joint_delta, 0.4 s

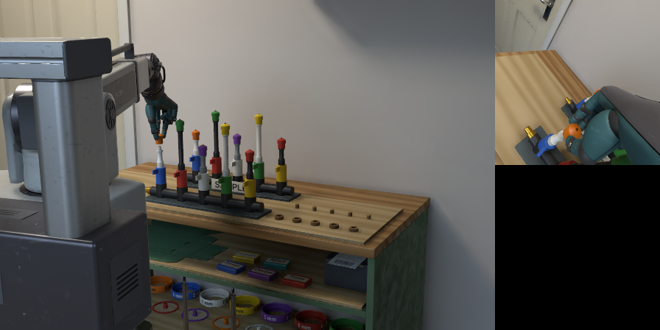R joints -14 93 116 -7 -57 10, 735 166 1044, -1 -1 -100, 100 9 -1, 16, tips 14 30 122, 24 61 123, 5 62 123, -8 28 64, -17 31 56. Torso joints 711. Base. Camera -927 -699 1384, 92 33 -23, 33 -94 -1

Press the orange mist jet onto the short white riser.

R502498501506502498485t501521492i498489497m500488495r500500499l500500501 B500500500
